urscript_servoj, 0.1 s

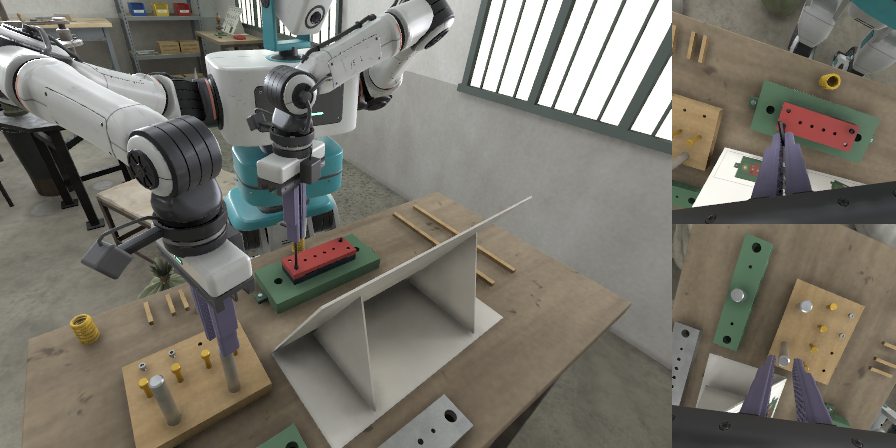R joints 121 38 -124 79 -64 83 102, 537 -277 148, 0 0 -100, -94 -34 0, 25. L joints 128 -9 -112 85 132 -70 113, 365 -105 150, 1 0 -100, -55 83 -1, 4. Torso joints 309. Base. Camera 854 -282 539, -72 39 -58, 45 89 4
servoj([2.1142, 0.6661, -2.1589, 1.3770, -1.1121, 1.4400, 1.7769]) # right
rq_move(206) # right
servoj([2.2348, -0.1526, -1.9521, 1.4907, 2.3054, -1.2300, 1.9687]) # left
rq_move(247) # left
set_torso([0.309])
set_base([0.000, 0.000, 0.0000])

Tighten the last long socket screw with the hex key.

servoj([2.1140, 0.6653, -2.1587, 1.3757, -1.1118, 1.4406, 1.7765]) # right
servoj([2.2038, -0.1478, -1.9293, 1.4812, 2.2747, -1.2562, 1.7722]) # left
rq_move(255) # left
set_base([0.000, 0.000, 0.0003])
